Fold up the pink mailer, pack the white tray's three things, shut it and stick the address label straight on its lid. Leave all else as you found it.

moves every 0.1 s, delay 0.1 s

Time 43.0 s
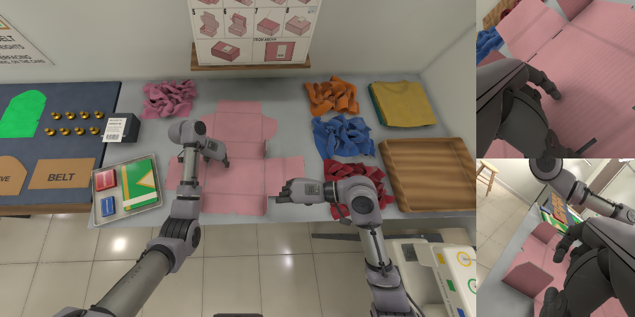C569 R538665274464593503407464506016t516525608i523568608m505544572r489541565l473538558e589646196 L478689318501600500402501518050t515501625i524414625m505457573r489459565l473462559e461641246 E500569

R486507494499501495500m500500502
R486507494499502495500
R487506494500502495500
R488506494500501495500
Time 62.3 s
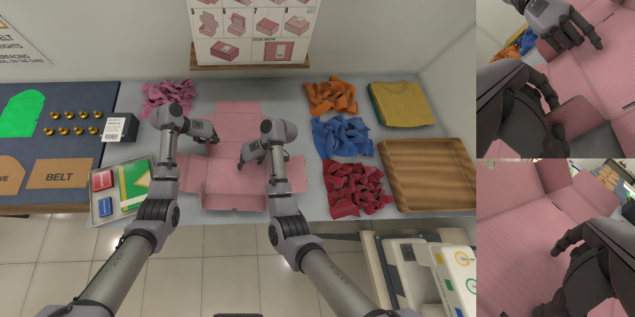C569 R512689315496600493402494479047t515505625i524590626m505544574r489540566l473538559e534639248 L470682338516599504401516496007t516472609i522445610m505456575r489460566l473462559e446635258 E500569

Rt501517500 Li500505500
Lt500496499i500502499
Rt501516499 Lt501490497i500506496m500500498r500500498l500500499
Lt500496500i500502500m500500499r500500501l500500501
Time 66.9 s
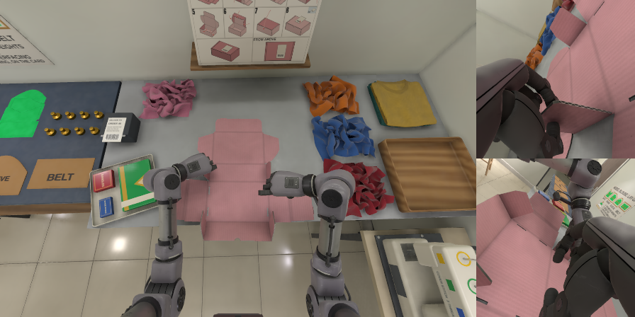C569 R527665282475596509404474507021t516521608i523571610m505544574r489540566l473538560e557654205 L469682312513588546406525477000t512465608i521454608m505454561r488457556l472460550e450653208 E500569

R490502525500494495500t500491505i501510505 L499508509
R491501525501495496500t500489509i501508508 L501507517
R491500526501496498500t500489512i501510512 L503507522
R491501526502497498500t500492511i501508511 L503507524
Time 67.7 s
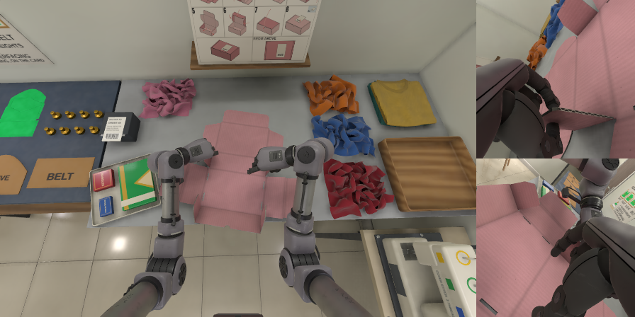C569 R520666304482598509402482495047t515505625i524590626m505544574r489540566l473538560e540648230 L471682328513588545406526477000t511465608i521454607m505454561r488457556l472460550e450651225 E500569

R492502525499496498500 L502507523
R492501525499496498500 L502507519
R491501525498495497500 L501507515
R491502524498495495500 L501507512
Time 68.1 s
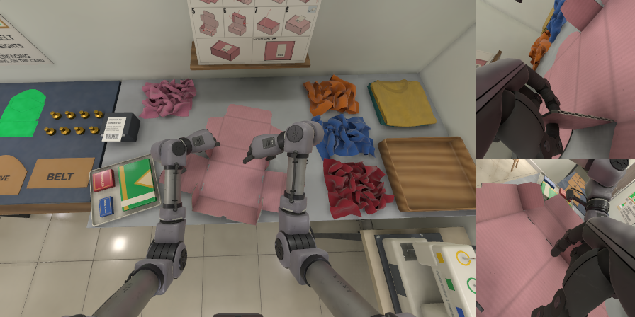C569 R516667315484599506402485488049t515503624i524590626m505544574r489540566l473538560e538643242 L472682337513588545406526477000t511465608i521454607m505454561r488457556l472460550e451649233 E500569

R495501515 L500507507
hold
hold
R500501499
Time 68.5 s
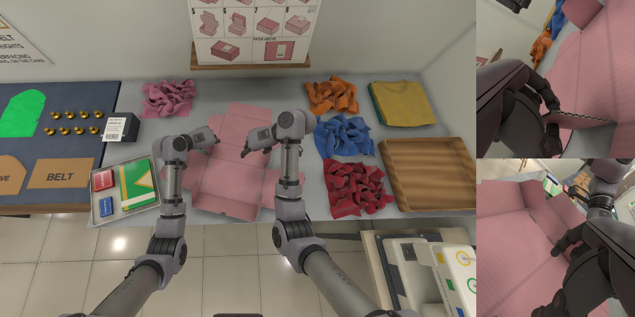C569 R515667319487599505402488486049t515503624i524590626m505544574r489540566l473538560e536640247 L472682339513588545406526477000t511465608i521454607m505454561r488457556l472460550e450648235 E500569

hold
R499501498499500500500
R496507490494501503500
R492514482489503505500
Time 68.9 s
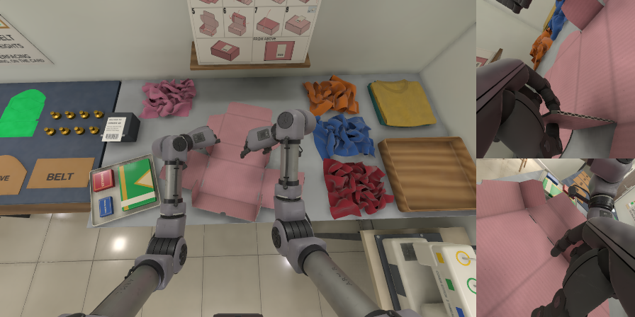C569 R514668318486599501402486487049t515503624i524590626m505544574r489540566l473538560e537641246 L472682339513588545406526477000t511465608i521454607m505454561r488457556l472460550e451648235 E500569

R491518479487504506500
R491519481488505506500
R494521485493503504500
R497523489497501503500
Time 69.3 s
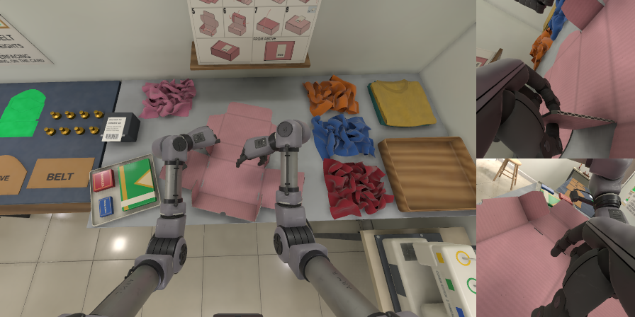C569 R510676310478597487403477496049t515503624i524590626m505544574r489540566l473538560e538644241 L472682339513588545406526477000t511465608i521454607m505454561r488457556l472460550e451648235 E500569

R498524494
R499524495
R499519497500500499500
R500515498
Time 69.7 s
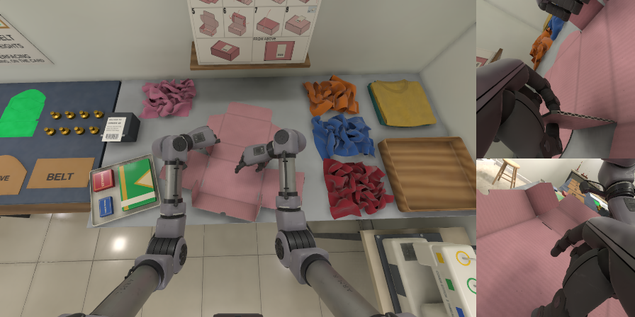C569 R509686308477596486403476496049t515503624i524590626m505544574r489540566l473538560e539645239 L472682339513588545406526477000t511465608i521454607m505454561r488457556l472460550e451648235 E500569

R500511497
R500511494500500501500t499500500
R500512495500498500500t498499500
R502512498501496499500 Lt508481490i499514490
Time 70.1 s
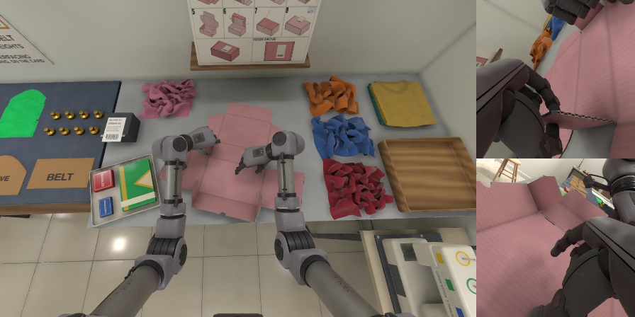C569 R509687308479597487402479495047t517505624i524590626m505544574r489540566l473538560e538645239 L472683339513588545406526477000t511465608i521454607m505454561r488457556l472460550e450648234 E500569

R504512503502494498500
R506513506503493497500t495496501
R506512508503492496500t491492500
R506512509504491495500t486487500
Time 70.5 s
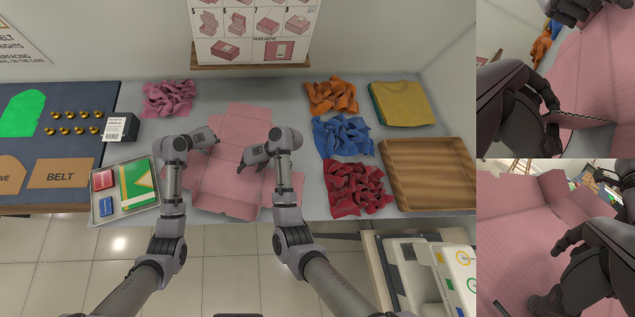C569 R512688311488599489402487486037t526515624i524590626m505544574r489540566l473538560e536642243 L472682339513588546406526477000t511465608i521454607m505454561r488457556l472460550e451648235 E500569

R506512510505491496500t483483499
R506512509505492497500t482480499
R506512508504493498500t481479498
R506513505503495499500t483478497
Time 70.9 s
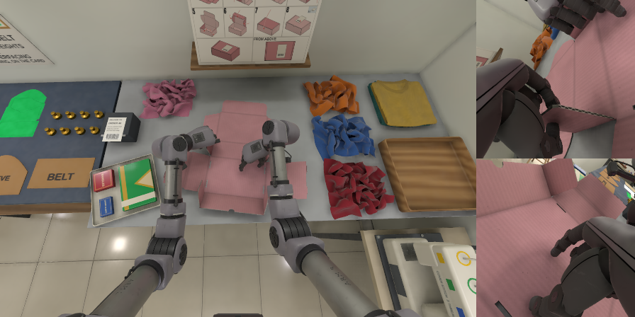C569 R513689315497600495403496476042t519509625i524590626m505544574r489540566l473538560e534639248 L472682339513588546406525477000t511465608i521454608m505454562r488457556l472460550e451648235 E500569

R505514500t483480496
R505516496500498502500t486483496
hold
hold
